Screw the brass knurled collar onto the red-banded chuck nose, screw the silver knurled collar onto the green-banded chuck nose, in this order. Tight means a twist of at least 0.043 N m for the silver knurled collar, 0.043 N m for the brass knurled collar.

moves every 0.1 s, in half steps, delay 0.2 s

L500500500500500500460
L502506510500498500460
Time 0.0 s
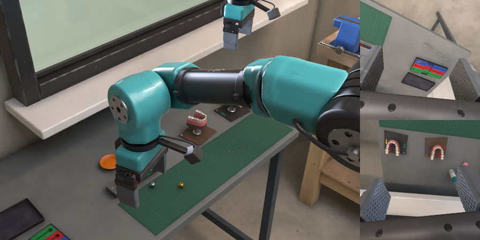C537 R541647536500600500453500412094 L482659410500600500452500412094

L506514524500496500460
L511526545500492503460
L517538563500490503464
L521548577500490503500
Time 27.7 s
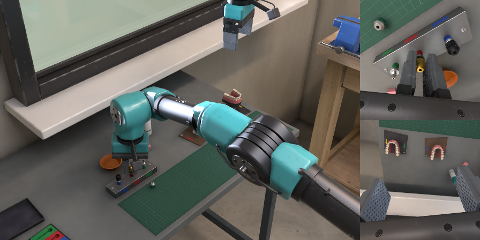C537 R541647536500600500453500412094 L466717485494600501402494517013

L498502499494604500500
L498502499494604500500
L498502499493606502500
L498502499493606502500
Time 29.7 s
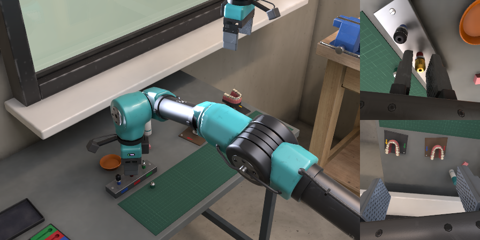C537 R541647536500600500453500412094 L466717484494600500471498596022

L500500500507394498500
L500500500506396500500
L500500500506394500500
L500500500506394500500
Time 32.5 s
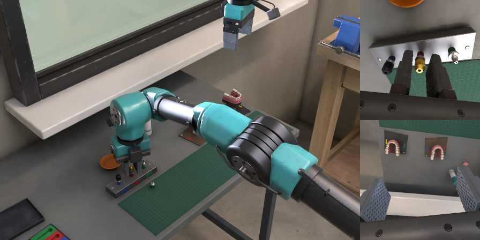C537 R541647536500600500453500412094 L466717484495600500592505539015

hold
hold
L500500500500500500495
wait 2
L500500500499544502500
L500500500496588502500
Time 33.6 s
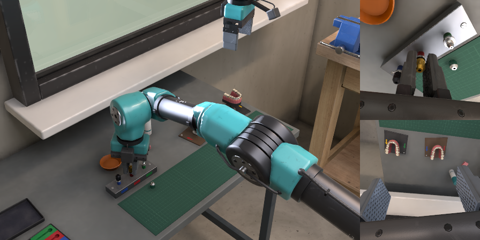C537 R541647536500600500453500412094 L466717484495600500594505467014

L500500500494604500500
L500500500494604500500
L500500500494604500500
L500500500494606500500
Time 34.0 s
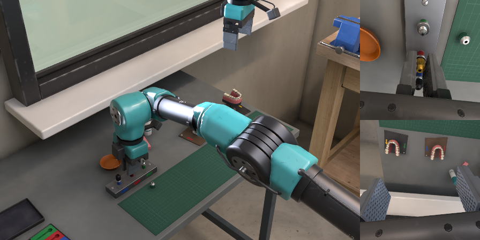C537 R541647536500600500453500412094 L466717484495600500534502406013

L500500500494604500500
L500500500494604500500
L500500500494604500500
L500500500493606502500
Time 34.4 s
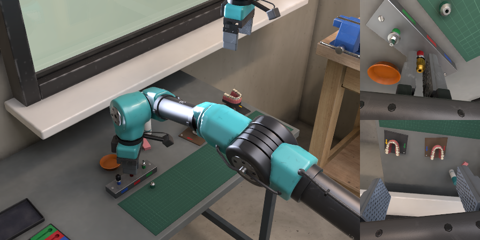C537 R541647536500600500453500412094 L466717485495600501467499406013

L500500500493604502500
L500500500493606502500
L500500500494604500500
L500500500494604500500
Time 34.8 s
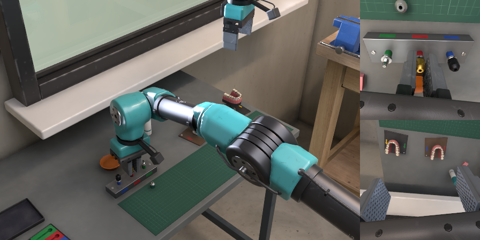C537 R541647536500600500453500412094 L466717485495600501409495459013

L500500500493604502500
L500500500495606503500
L500500500496604502500
L498500499494606500500
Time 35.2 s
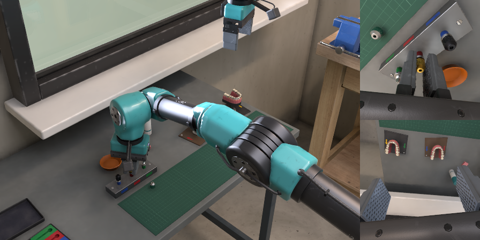C537 R541647536500600500453500412094 L466717485495600501407495536013

L498500499493606502500
L500500500495604503500
L500500500496604502500
L500500500494606500500
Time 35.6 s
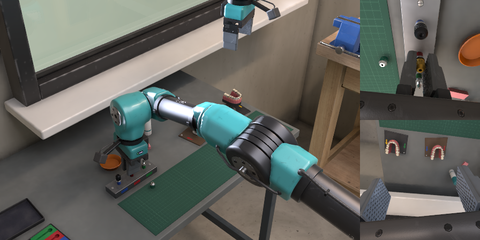C537 R541647536500600500453500412094 L466717485494600500460497592013

L498500499494606500500
L498500499494606500500
L500500500493604502510
L500500500496576502509
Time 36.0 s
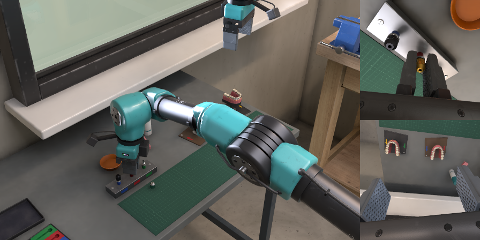C537 R541647536500600500453500412094 L466717484495600501547502588013

L500500500497534500500
hold
L500502500
L500500500502472501500
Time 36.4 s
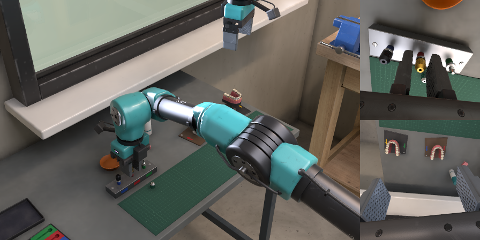C537 R541647536500600500453500412094 L466717484495600500568503574022

L500500500504430501500
L500498500506402500500
L500500500507394498500
L500500500506394500500
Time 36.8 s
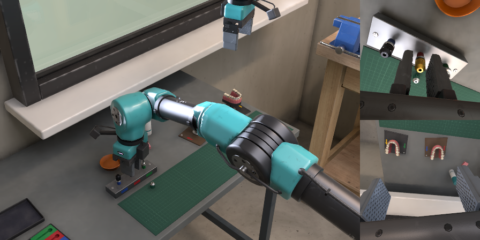C537 R541647536500600500453500412094 L466717484494600500530501595022

L500500500506396500500
L500500500506394500500
L500500500506394500500
L500500500506396500500
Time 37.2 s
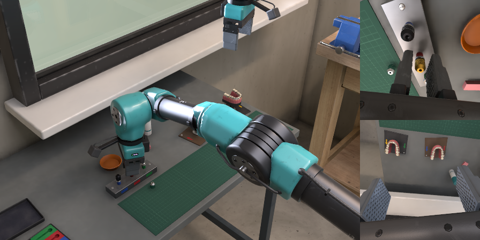C537 R541647536500600500453500412094 L466717484494600500452497588022

L500500500507394498500
L500500500507394498500
L500500500506394500500
L500500500504394498500
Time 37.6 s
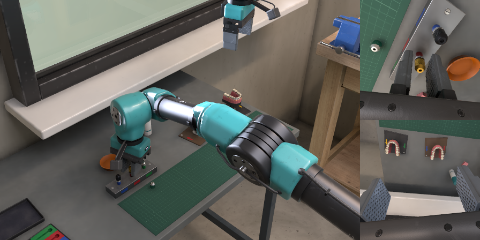C537 R541647536500600500453500412094 L466717484494600501402494517022

L500500500506396500500
L500500500506394500500
L500498500506394500500
L500502500506396500500
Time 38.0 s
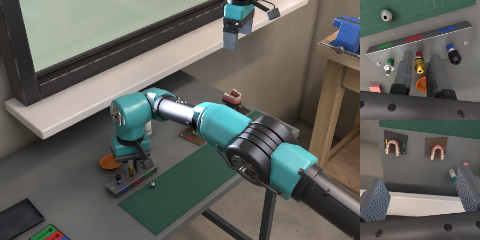C537 R541647536500600500453500412094 L466717484494600500419496441022

L500500500506396500500
L500498500507394498500
L500500500507396498500
L500500500506394500500
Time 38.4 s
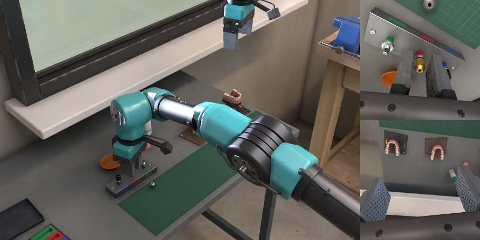C537 R541647536500600500453500412094 L466717485494600500475499403022

L500500500506394500500
L500500500506396500500
L500500500506394500500
L500500500506396500500
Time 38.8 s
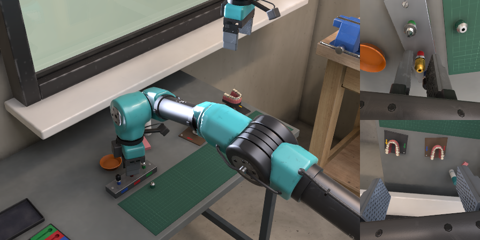C537 R541647536500600500453500412094 L466717484494600501552503415022

L500498500506396500500
L500500500506396500500
L500500500506396500500
L500500500506394500500
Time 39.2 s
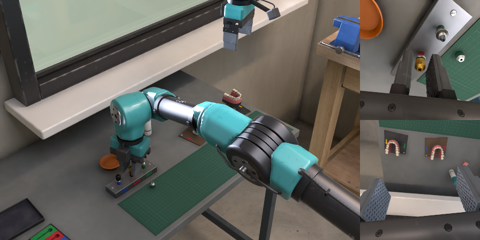C537 R541647536500600500453500412094 L466717484494600500599506486022

L500500500506408500500
L500500500503448500500
hold
L500500500500498500500
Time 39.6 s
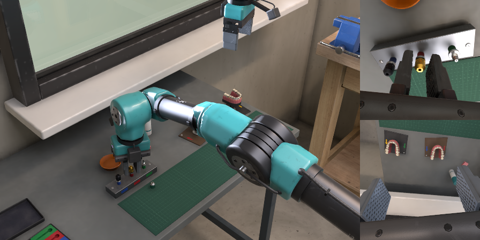C537 R541647536500600500453500412094 L466717484494600500592505539022

L500500500500500500487
hold
hold
hold
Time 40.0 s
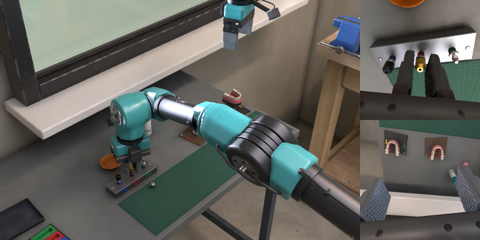C537 R541647536500600500453500412094 L466717484494600500592505539014

hold
L500500500500500500495
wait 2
L500500500497544500500
L500500500494588500500
L500500500494604500500
L500500500494606500500
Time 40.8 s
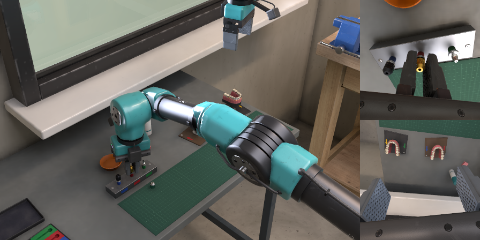C537 R541647536500600500453500412094 L466717484495600500598505517013

L500500500494606500500
L500500500496604502500
L500500500496604502500
L500500500494606500500
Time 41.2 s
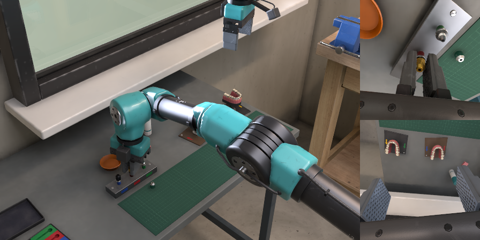C537 R541647536500600500453500412094 L466717484495600500581504442013

L500500500493606502500
L500500500494604500500
L500500500494604500500
L500500500494606500500
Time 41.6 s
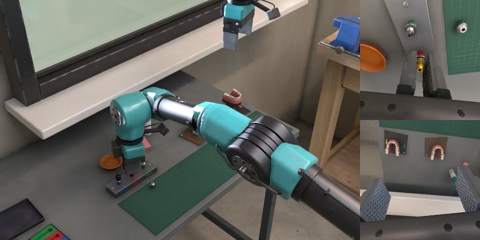C537 R541647536500600500453500412094 L466717485494600501515502401013

L500500500493604502500
L500500500493604502500
L500500500493606502500
L500500500494604500500
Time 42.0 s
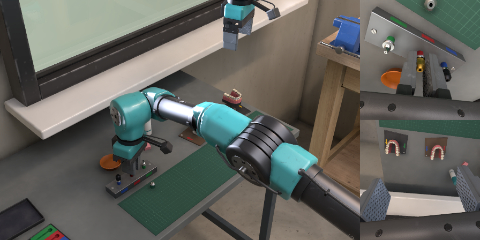C537 R541647536500600500453500412094 L466717485494600501440497420013

L500500500494604500500
L500500500493606502500
L500500500493606502500
L500500500493606502500
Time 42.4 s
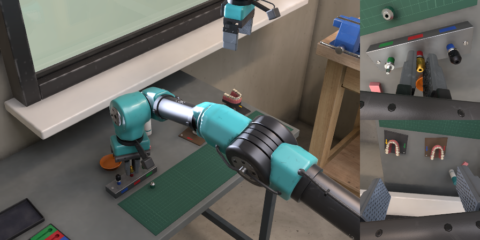C537 R541647536500600500453500412094 L466717485495600501400495497013

L500502500493606502500
L500502500496604502500
L500502500494606500500
L498502499494606500500
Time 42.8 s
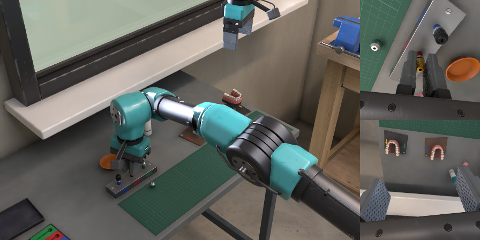C537 R541647536500600500453500412094 L466717485494600500421496561013

L498502499494604500500
L500502500494604500500
L500502500494606500500
L500500500494606500500
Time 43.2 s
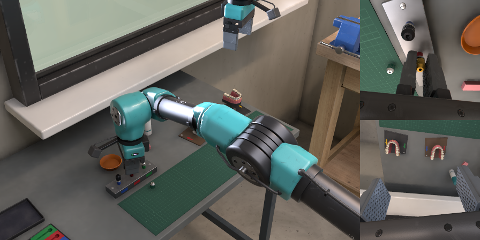C537 R541647536500600500453500412094 L466717485495600500488499599013

L498500499494604500510
L498500499496578502509
L500500500499534502500
L502500501502480501500
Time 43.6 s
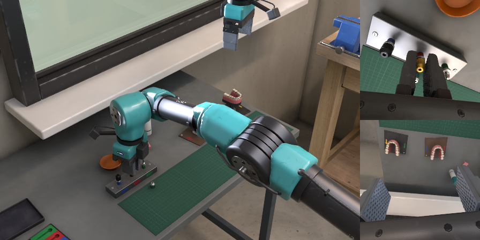C537 R541647536500600500453500412094 L466717484495600500561503579023

L500500500503430500500
L500500500504402498500
L500500500506394500500
L500500500506394500500
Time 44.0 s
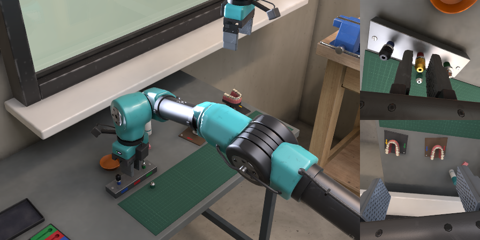C537 R541647536500600500453500412094 L466717484494600500539502592022

L500500500506394500500
L500502500506394500500
L500500500506396500500
L500500500506394500500
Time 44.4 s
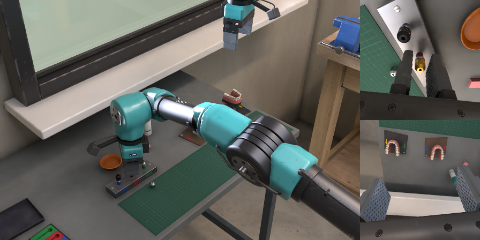C537 R541647536500600500453500412094 L466718484494600500452497588022

L500500500506396500500
L500498500506394500500
L500498500506394500500
L500500500506396500500
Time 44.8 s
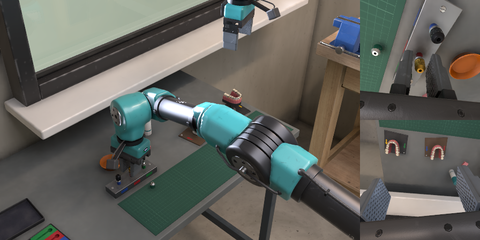C537 R541647536500600500453500412094 L466717484494600500404495527022

L500500500506396500500
L500500500506394500500
L500500500506394500500
L500500500506394500500
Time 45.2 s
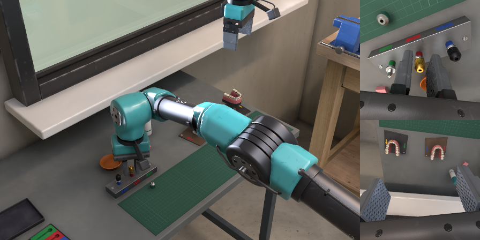C537 R541647536500600500453500412094 L466717484494600500409495459022

L500500500506394500500
L500500500506396500500
L500500500507394498500
L500500500506396500500
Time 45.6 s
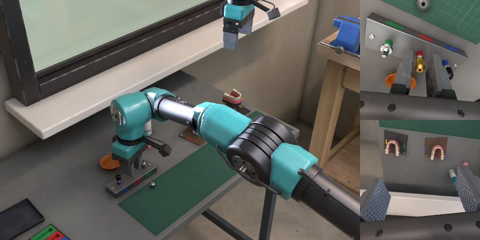C537 R541647536500600500453500412094 L466717484494600500475498403022

L500500500506394500500
L500500500506394500500
L500500500506396500500
L500500500506394500500
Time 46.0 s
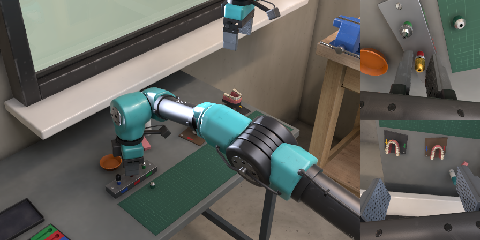C537 R541647536500600500453500412094 L466717485495600500543502410022

L500500500506396500500
L500500500506394500500
L500500500506394500500
L500500500506396500500
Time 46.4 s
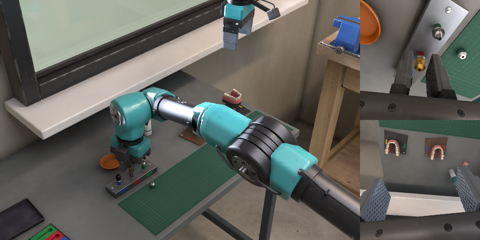C537 R541647536500600500453500412094 L466717484495600500594505467022

L500500500504408501500
L500500500503446500500
hold
hold
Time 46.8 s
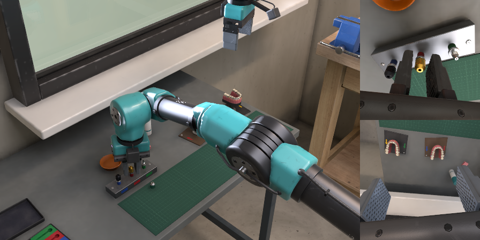C537 R541647536500600500453500412094 L466717484495600500592505538022

L500500500500500500486
hold
hold
hold
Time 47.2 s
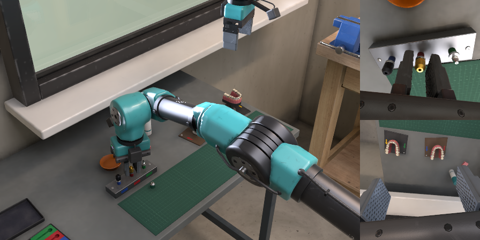C537 R541647536500600500453500412094 L466717484495600501592505539014

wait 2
L500500500497544500500
L500500500496586502500
L500500500496600502500
L500500500493602502500
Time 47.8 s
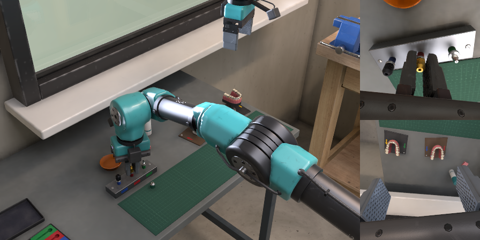C537 R541647536500600500453500412094 L466717484495600501600505508014

L500500500493604502500
L500500500494602500500
L500500500494600500500
L500500500494602500500
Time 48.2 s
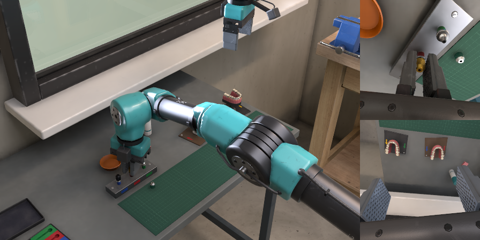C537 R541647536500600500453500412094 L466717484494600500583505444014

L500500500494602500500
L500500500494602500500
L500500500494602500500
L500500500494602500500
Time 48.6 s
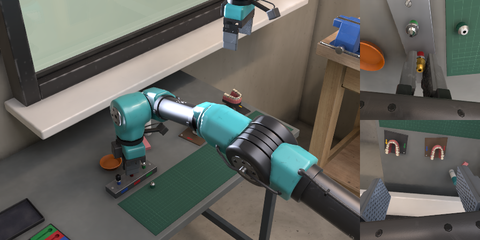C537 R541647536500600500453500412094 L466717485494600501511501401013

L500500500494600500500
L500500500494600500500
L500500500493604502500
L500502500493604502500
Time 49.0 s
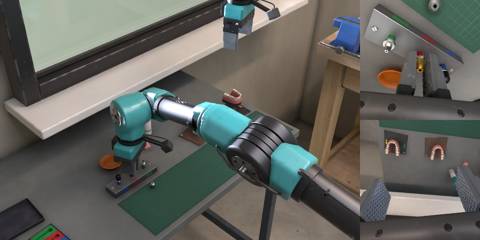C537 R541647536500600500453500412094 L466717485495600501447498415013

L500502500494602500500
L500502500494602500500
L500502500495598503500
L500502500496580502500
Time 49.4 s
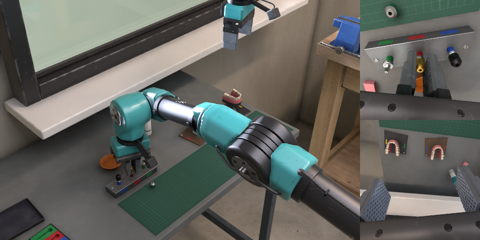C537 R541647536500600500453500412094 L466717485495600501403495477013

L500500500496560502500
L498500499496554502500
L498500499497552500500
L500500500497552500500
